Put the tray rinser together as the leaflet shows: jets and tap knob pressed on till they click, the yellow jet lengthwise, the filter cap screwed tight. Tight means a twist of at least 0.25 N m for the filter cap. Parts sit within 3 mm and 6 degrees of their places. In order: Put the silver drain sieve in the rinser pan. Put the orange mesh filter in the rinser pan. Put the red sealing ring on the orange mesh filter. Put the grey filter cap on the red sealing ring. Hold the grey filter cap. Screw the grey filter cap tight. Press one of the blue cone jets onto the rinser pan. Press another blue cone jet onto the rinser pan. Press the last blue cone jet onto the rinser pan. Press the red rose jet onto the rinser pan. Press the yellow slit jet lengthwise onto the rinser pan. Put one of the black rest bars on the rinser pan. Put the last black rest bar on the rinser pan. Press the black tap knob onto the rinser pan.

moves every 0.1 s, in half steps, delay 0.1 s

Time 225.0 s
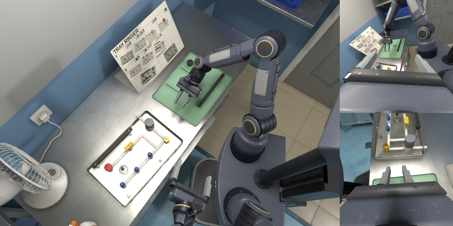C567 R524774382455568442421500561032e602678397 L531711291527533590586534461110e589668219

R589502564500498500500
R588504563
R587508561
R584516560501498497500
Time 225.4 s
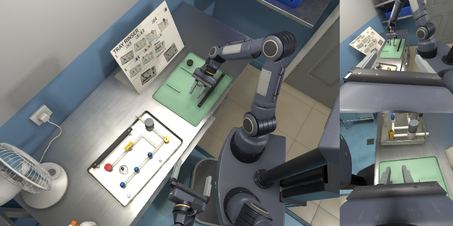C567 R543774395456569442420500561032e608676394 L531711291527533590586534461110e589668219

R582524557
R570538550500498500500
R556550540500498500500
R538556526
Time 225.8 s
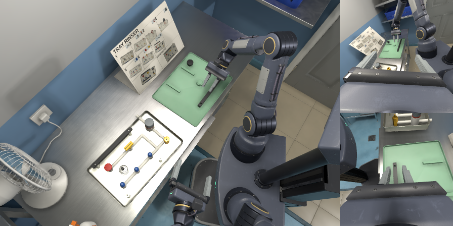C567 R559779407457569442420500560032e610678399 L531711291527533590586534461110e589668219

R521554515
R509532506
R504512502
hold
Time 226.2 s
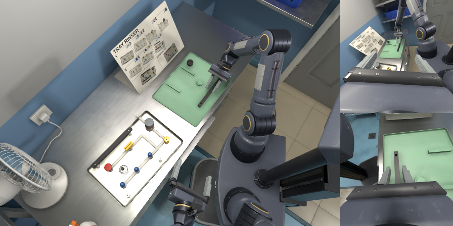C567 R564789410457569442420500559032e609684406 L531711291527534590586534461110e589668219

hold
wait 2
R501502502
R499502503
hold
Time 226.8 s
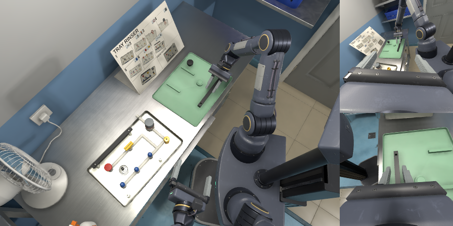C567 R564789410457569442420500559032e609684406 L531711291527534590586534461110e589668219

hold
hold
R497514492e502504506
R489528483e499510513
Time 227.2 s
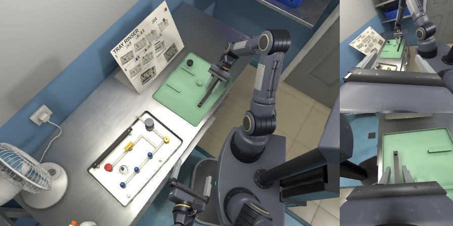C567 R564790410457569442420500559032e609684406 L531711291527534590586534461110e589668219

R489536483
R491538487
R497536492
R501532497501500502468
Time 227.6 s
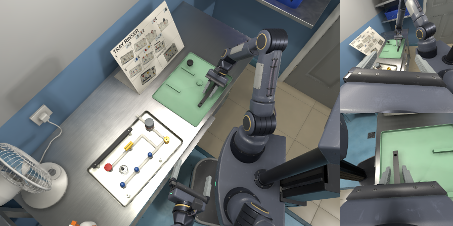C567 R561797406457569442420500559032e608688410 L531711291527534590586534461110e589668219

R503520501
R502510503500500500500
hold
hold
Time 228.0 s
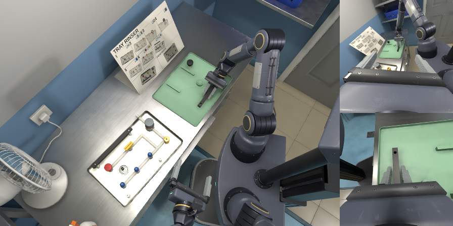C567 R561801406457569442419500559019e608691412 L531711291527534590586534461110e589668219

hold
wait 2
R503470501
R501438497
R490416485
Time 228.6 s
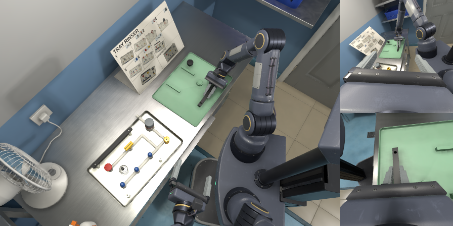C567 R561798406457569442419500559017e608689411 L531711291527534590586534461110e589668219

R479412471500502500500
R463424450
R451440431
R443458422
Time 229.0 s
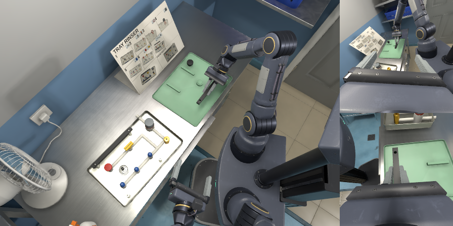C567 R556781399457570443420500560017e609677396 L531711291527534590586534461110e589668219

R441474419498502501500
R439488416
R438496414
R439498416501502502500
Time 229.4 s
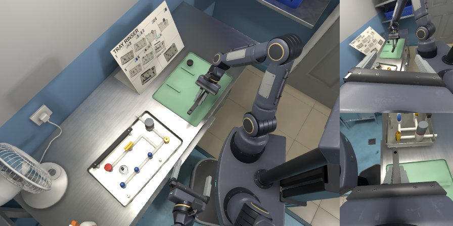C567 R543774381456569443421500561017e609672388 L531711291527534590586534461110e589668219

R439498416
R438500414500502500500
R439500416e461518528
R436500415e451522527
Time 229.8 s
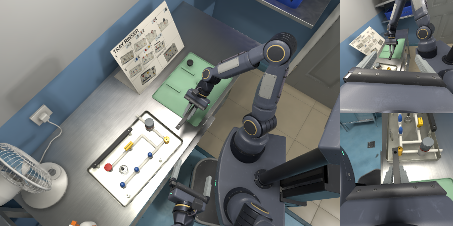C567 R529774362456570443421500561017e605673389 L531711291527534590586534461110e589668219

R435500413499502503500e436524522
R438500414499504503500e426522514
R438500414e414520503
R435500413e407518488
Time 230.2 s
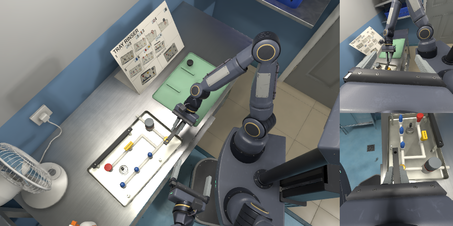C567 R515774342455569444422500562017e594677393 L531711291527534590586534461110e589668219

R435500413e405516471
R436500415500502500500e407514455
R436500415
R435500413
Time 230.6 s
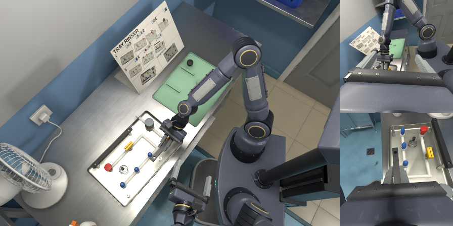C567 R500774323455569444422500563017e577680388 L531712291527534590586534461110e589668219

R435502413501502502500
R438504414
R441506419
R441510423500502500500
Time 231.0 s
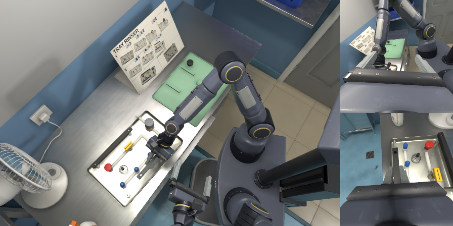C567 R486774304454570445423500564017e562681373 L531711291527534590586534461110e589668219

R446518430
R458530446499502503500
R474536467
R487526487
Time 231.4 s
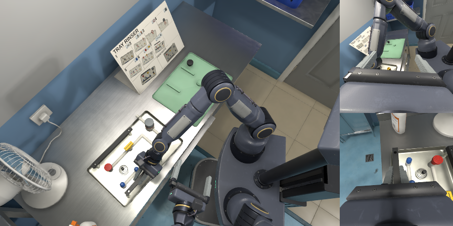C567 R475778288454570445424500564017e551686358 L531711291527534590586534461110e589668219

hold
hold
R504500502
hold
hold
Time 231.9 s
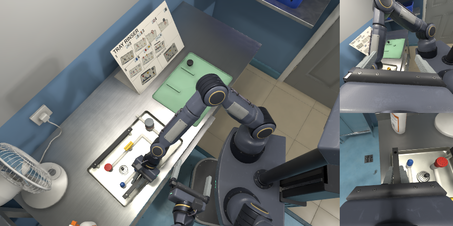C567 R473781286453569445424500565017e548689357 L531711291527534590586534461110e589668219

R504502502
R501506502
R501510502
R504510502
R504510502
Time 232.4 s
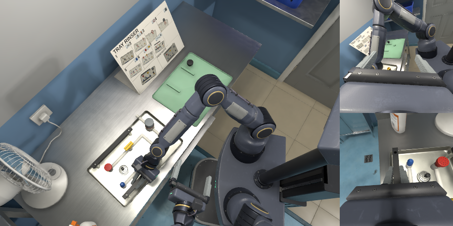C567 R473783286453569445424500565017e547690357 L531711291527534590586534461110e589668219

R504510502
R502510503
R501512502
R502510503
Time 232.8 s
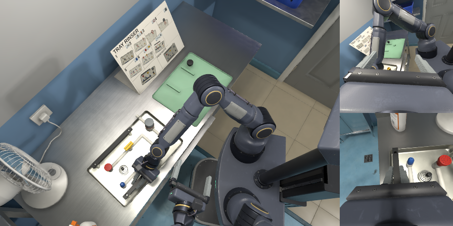C567 R473785286453569445424500565017e546691358 L531711291527534590586534461110e589668219

R504508502
R504508502
hold
hold
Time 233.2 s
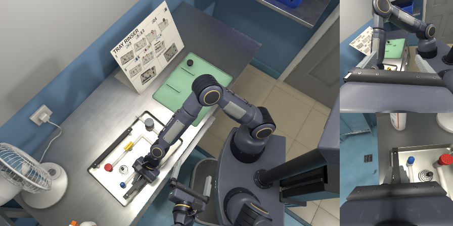C567 R473786286453569445424500565017e545693359 L531711291527534590586534461110e589668219

R504500502
hold
hold
hold
R504500502500500500512
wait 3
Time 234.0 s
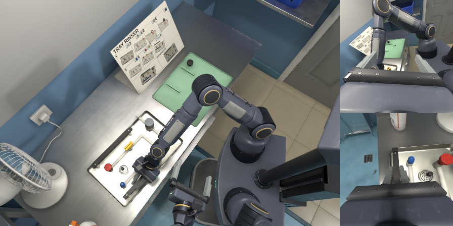C567 R473786286453569445424500565025e545693359 L531711291527534590586534461110e589668219

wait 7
R504500502
hold
hold
R505476508500506500500
R507454519500514500523
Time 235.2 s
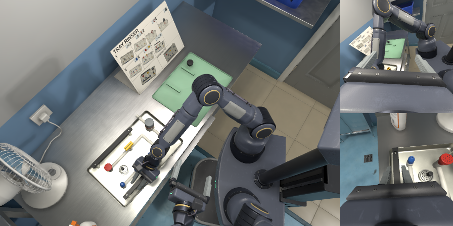C567 R473786286453569445424500565029e545693359 L531711291527534590586534461110e589668219

R515452542500526500500
R524464568500534500500
R532476587500538500500
R534486597500540500500
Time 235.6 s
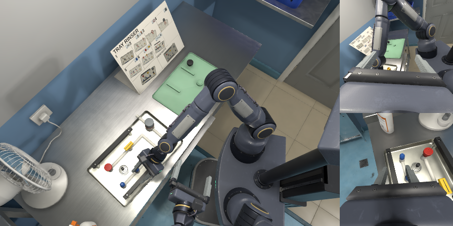C567 R476776297443569456439500579052e555683358 L531711291527533590586534461110e589668219

R536492601500538500500
R540496607500538500500
R541500609500538500500
R541502609500538500500e536484515
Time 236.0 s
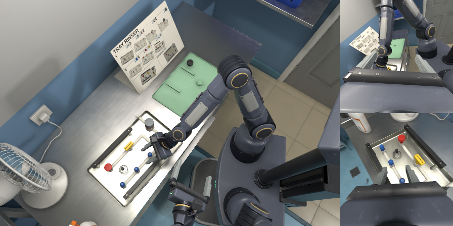C567 R484774319432569474464500593052e565677367 L531711291527533590586534461110e589668219

R542504611500540500500e536484512
R545502611500540500500
R545502611502538499500
R545502611502538499500
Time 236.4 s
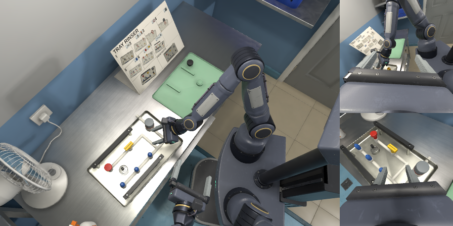C567 R493774342427569495493500600052e576673373 L531711291527533590586534461110e589669219

R544502610500538500500
R545502611500538500500
R546502613500540500500
R546502608500538500500
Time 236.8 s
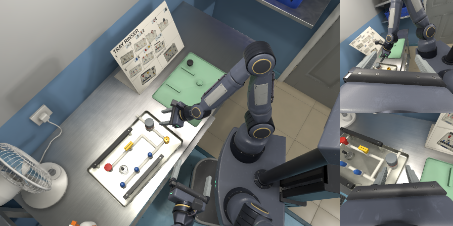C567 R502774366429569515521500598052e586671378 L531711291527533590586534461110e589669219

R548502612500538500500
R547502610502538499500
R547502610502538499500
R548502612500538500500
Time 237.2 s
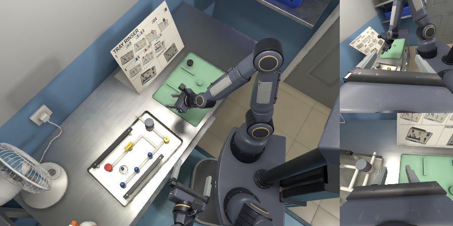C567 R511774390437569535549500587052e593670380 L531711291527533590586534461110e589669219

R547502607500538500500
R549502609500540500500
R551502610501540502500
R550502608501538502500
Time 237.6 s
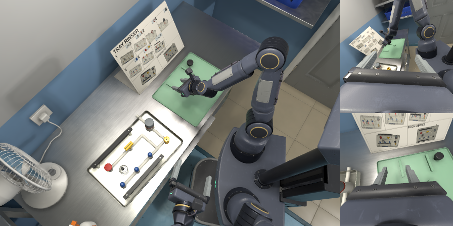C567 R521774414449569552572500570052e597670381 L531711291527533590586534461110e589669219

R549502606500538500500
R550502604502538499500
R550508604502538499500
R549516599500536500500
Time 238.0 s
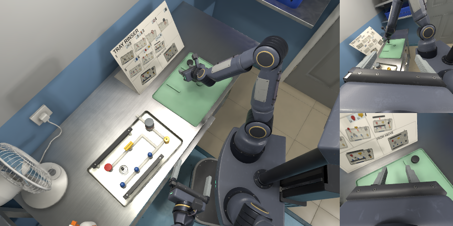C567 R532775436466569565588500547052e597671383 L531711291527534590586534461110e589669219

R544528591500532500500
R537540576500528500500
R528550551500518500500
R517552530501510502500
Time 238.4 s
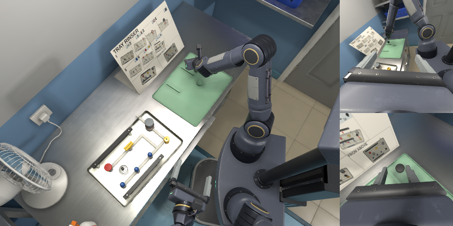C567 R540782455482569570597500525052e589675389 L531711291527534590586534462110e589669219

R508532512
hold
R504502500500500500500
R503502501
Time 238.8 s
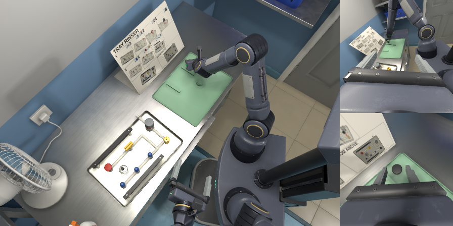C567 R541787457483568571597500523052e584679393 L531711291527534590586534461110e589669219

hold
R502504503
R501514513
R498526523
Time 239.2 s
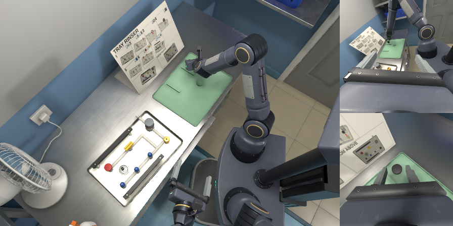C567 R541787457484569571597500522052e584679393 L531711291527534590586534461110e589669219

R499538524e463528517
R499540517500500500500e463528517
R502536511
R503532505500500500460
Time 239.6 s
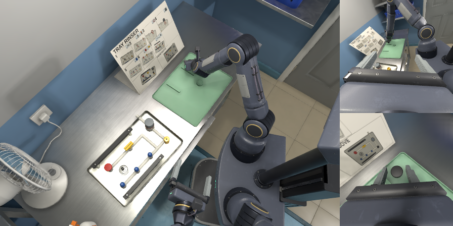C567 R540795461484569571597500522052e578684397 L531711291527534590586534461110e589668219

R502520503500500500460
R501508502500500500460
R503504501
R504504500500500500460
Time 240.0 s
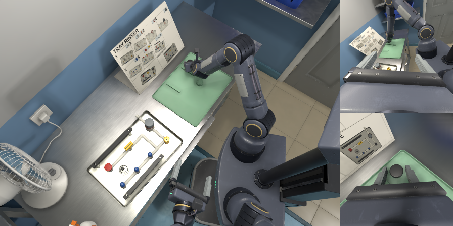C567 R540798462484569571598500522043e576687399 L531711291527534590586534461110e589668219

R503502501500500500463
hold
hold
R504502502
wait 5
R503504501
hold
hold
R502474499498496501500
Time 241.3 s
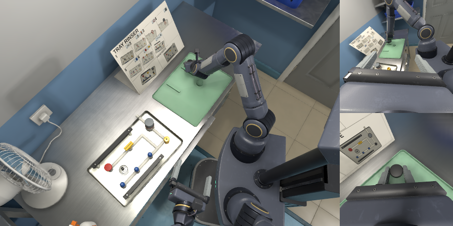C567 R540798462484568571598499522036e576688399 L531711291527534590586534461110e589668219

R499444491498492501500
R488428467500486500500
R477428441500480500500
R469444422500478500500
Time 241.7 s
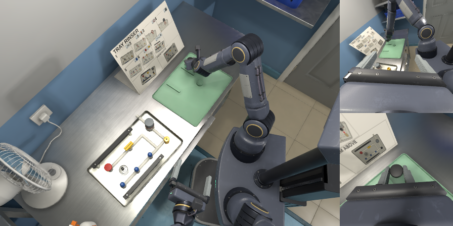C567 R538788458480569570596500528036e582680394 L531711291527534590586534461110e589668219

R463464409500478500500
R459482403500480500500
R460490400500480500500
R460496400500482500500
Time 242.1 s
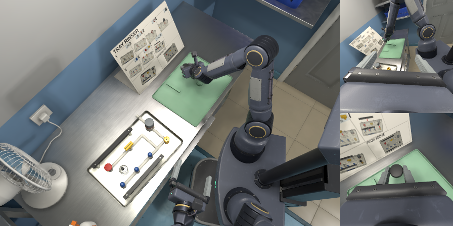C567 R530779438469569566590499543036e590673385 L531711291527534590586534461110e589668219

R461500399498482501500
R461502399498482501500
R462502401500482500500
R463502398500482500500
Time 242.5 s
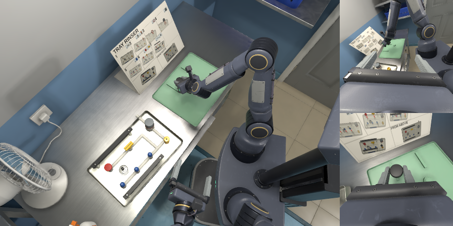C567 R521778416460569561583500555036e588672382 L531711291527534590586534461110e589668219

R464502395500482500500
R466502396500482500500
R470502393498482501500
R473502391498482501500
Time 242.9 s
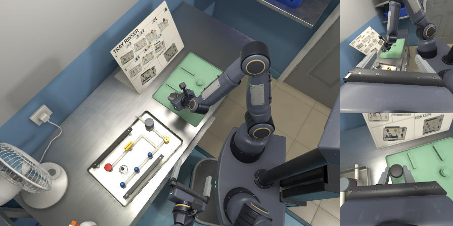C567 R513778393452569555575499566036e582672377 L531711291527534590586534461110e589668219

R477500394500482500500
R482500395500482500500
R486502390498482501500
R492504396498484501500
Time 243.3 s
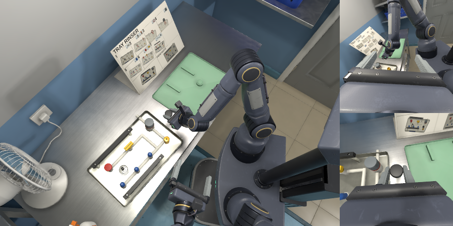C567 R508778368445569548565499576036e574673370 L531711291527534590586534461110e589668219

R497508402500484500500
R498516418500486500500
R500520445500490500500
R501514471
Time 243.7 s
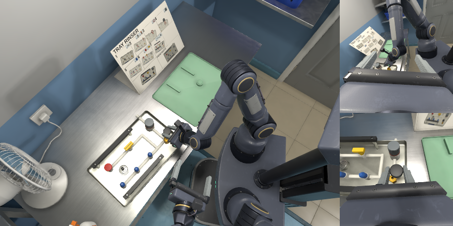C567 R506780347440568541556499583036e567675360 L531711291527534590586534461110e589668219

hold
hold
hold
hold
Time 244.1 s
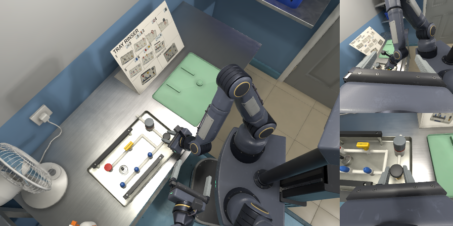C567 R506782343439569540554499584036e564676358 L531711291527534590586534461110e589668219

hold
hold
R502498503
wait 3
R504508502
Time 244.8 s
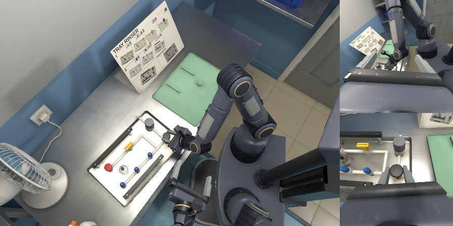C567 R506781343439569540554499584036e564676358 L531711291527534590586534461110e589668219

R502516503
R502520503
R504520502
R503520501
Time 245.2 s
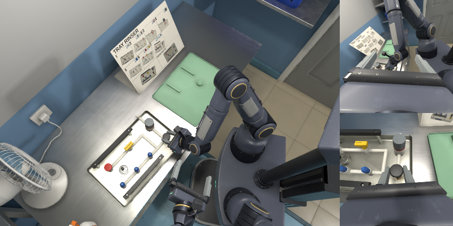C567 R506784344439568540555499584036e562677357 L531711291527534590586534461110e589668219

R501526502
R501520502
R501522502
R501512502
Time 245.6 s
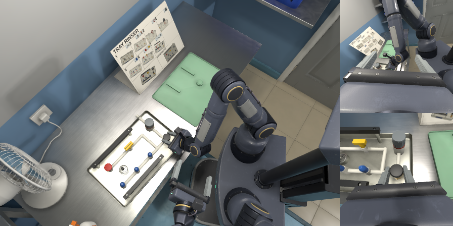C567 R506787344438567541555499584036e559679356 L531711291527534590586534461110e589668219

R501502502
R501498502
hold
hold
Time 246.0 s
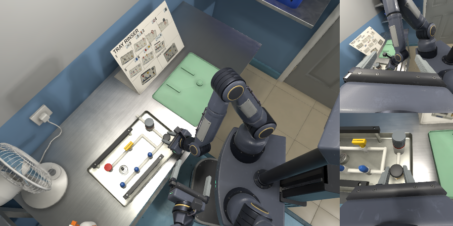C567 R506787344439569540555499584036e560679356 L531712291527534590586534461110e589668219

hold
R501498502500500500513
hold
hold
hold
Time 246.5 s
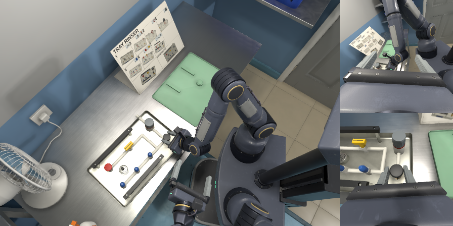C567 R506787344439569540555499584046e560679356 L531711291527534590586534461110e589668219

hold
hold
R503474501
R504444502498500501500
R515420505
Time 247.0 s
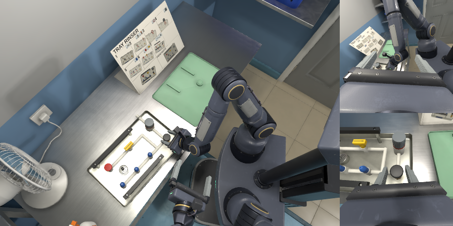C567 R506784344439569540555499584049e562677357 L531711291527533590586534461110e589668219

R528412506
R544412510
R562420515
R576436518
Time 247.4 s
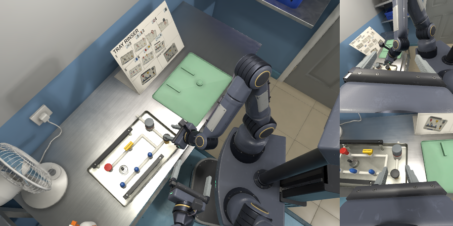C567 R511766345439569539554500584049e582669365 L531711291527533590586534461110e589668219

R580448518
R570458517
R551470513
R529486508
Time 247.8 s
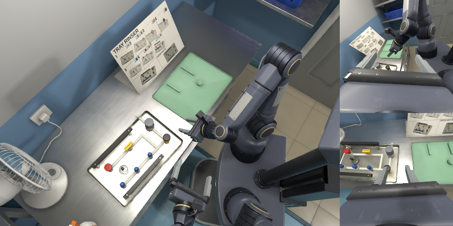C567 R527754348439569539554500584049e605666374 L531711291527533590586534461110e589668219

R512496504
hold
hold
hold
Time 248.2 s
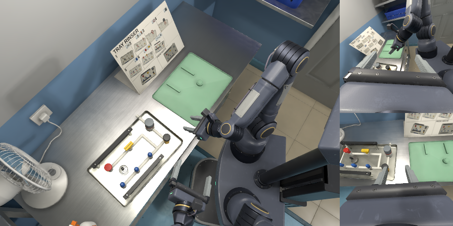C567 R530752349439569540554500584049e609667375 L531711291527533590586534461110e589668219

hold
hold
hold
hold
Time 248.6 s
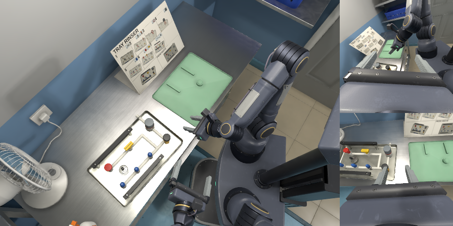C567 R530752349439569540555500584049e609667375 L531711291527534590586534461110e589668219

hold
hold
hold
hold
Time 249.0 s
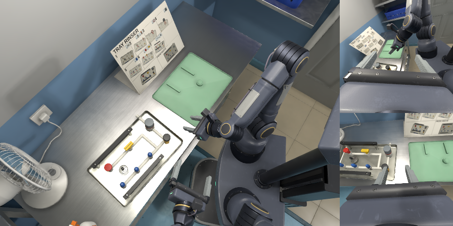C567 R530752349439569540555500584049e609667375 L531711291527534590586534461110e589668219

done
